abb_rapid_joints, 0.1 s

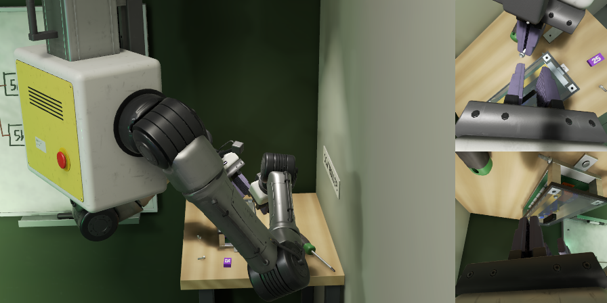R joints 28 17 -45 106 43 -77 -30, 472 11 111, 22 55 -81, -97 16 -16, 2. L joints 7 5 -14 119 38 -90 118, 447 71 135, 33 -62 -71, -94 -13 -32, 21. Torso joints 456. Base. Camera -624 -1296 884, 56 75 -34, 80 -61 -2
T_ROB_R: MoveAbsJ [28.0,16.6,-45.4,106.1,42.8,-77.3,-30.4], vmax, fine, tool0;
T_ROB_R: g_MoveTo 2.3;
T_ROB_L: MoveAbsJ [7.3,5.1,-13.7,119.3,37.7,-89.8,117.9], vmax, fine, tool0;
T_ROB_L: g_MoveTo 21.1;
Set_torso [456.2];
Set_base [0.0,0.0,0.0];

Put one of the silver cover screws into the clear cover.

T_ROB_R: MoveAbsJ [25.9,20.5,-46.7,107.4,45.5,-67.8,-43.0], vmax, fine, tool0;
T_ROB_R: g_MoveTo 0.0;
T_ROB_L: MoveAbsJ [8.6,5.6,-15.5,118.7,39.8,-90.2,114.4], vmax, fine, tool0;
Set_base [-0.1,0.0,0.0];
